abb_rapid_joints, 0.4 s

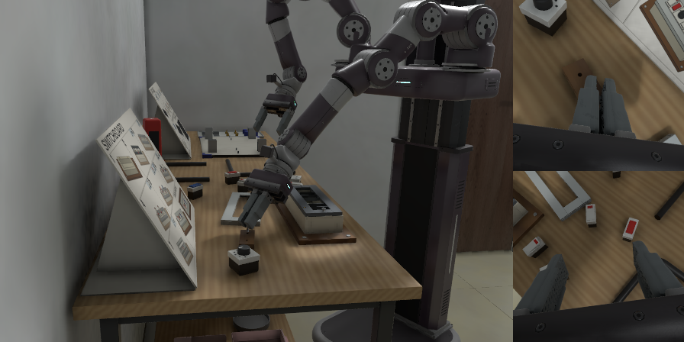R joints 49 31 51 118 -51 -55 154, 328 -284 170, 66 20 -72, 32 -95 3, 75. L joints -20 87 36 16 83 -24 119, 678 62 45, 74 16 -65, 21 -98 -1, 8. Torso joints 832. Base. Camera 1261 798 398, -62 -75 -25, -78 63 2
T_ROB_R: MoveAbsJ [49.3,30.9,51.5,118.1,-50.6,-54.8,154.5], vmax, fine, tool0;
T_ROB_R: g_MoveTo 75.0;
T_ROB_L: MoveAbsJ [-19.8,86.8,35.8,15.6,83.5,-24.0,118.9], vmax, fine, tool0;
T_ROB_L: g_MoveTo 7.7;
Set_torso [832.1];
Set_base [0.0,0.0,0.0];

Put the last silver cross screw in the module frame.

T_ROB_R: MoveAbsJ [28.1,22.3,46.2,119.0,-24.6,-50.1,159.6], vmax, fine, tool0;
T_ROB_L: MoveAbsJ [-24.9,58.0,61.9,22.6,82.1,-29.7,127.0], vmax, fine, tool0;
T_ROB_L: g_MoveTo 0.3;
Set_base [0.0,-0.2,0.0];
